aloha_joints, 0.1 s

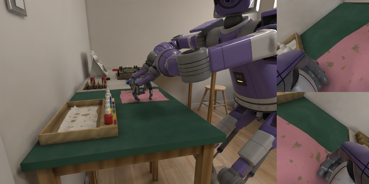R joints 100 99 -87 130 44 -47 61, 421 -383 15, 3 -1 -100, 99 -16 3, 51, tips 14 2 124, 24 68 126, 6 69 125, -10 40 66. L joints 108 -7 -92 95 36 -93 91, 451 -194 15, 2 -1 -100, -99 16 -2, 50, tips 15 -4 124, 24 -70 125, 6 -67 125, -10 -40 66. Torso joints 308. Base. Camera 677 544 259, -26 -93 -26, -96 28 -3
[1.886, -0.120, -1.606, 1.661, 0.627, -1.618, 1.596, 0.52, 0.015, -0.004, 0.124, 0.024, -0.070, 0.125, 0.006, -0.067, 0.125, -0.010, -0.040, 0.066, 1.742, 1.728, -1.522, 2.274, 0.763, -0.818, 1.065, 0.54, 0.014, 0.002, 0.124, 0.024, 0.068, 0.126, 0.006, 0.069, 0.125, -0.010, 0.040, 0.066, 0.308, 0.000, 0.000, 0.000]

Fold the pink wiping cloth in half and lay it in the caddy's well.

[1.886, -0.121, -1.609, 1.645, 0.619, -1.607, 1.590, 0.34, 0.015, -0.007, 0.124, 0.024, -0.066, 0.125, 0.006, -0.062, 0.125, -0.010, -0.040, 0.066, 1.740, 1.715, -1.524, 2.258, 0.753, -0.810, 1.070, 0.36, 0.015, 0.005, 0.125, 0.024, 0.061, 0.126, 0.006, 0.064, 0.125, -0.010, 0.041, 0.066, 0.308, 0.000, 0.000, 0.000]
